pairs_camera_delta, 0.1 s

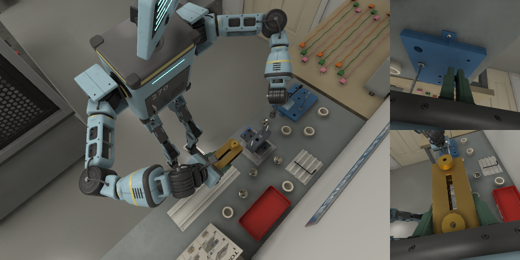R 92 108 829, 63 -21 75, 68 62 -40, 58. L 459 -140 1200, 48 4 88, -69 -61 40, 5. Base. Camera 1086, -9 -47 -88

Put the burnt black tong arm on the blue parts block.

R: position x=-1 y=-1 z=-1 rotation rx=+0.1 ry=+0.2 rz=-0.1 grip=-10 | L: position x=+2 y=+8 z=+15 rotation rx=-0.1 ry=+0.0 rz=+0.0 grip=-5 | base forward=+0 left=+0 turn_left=+0.0
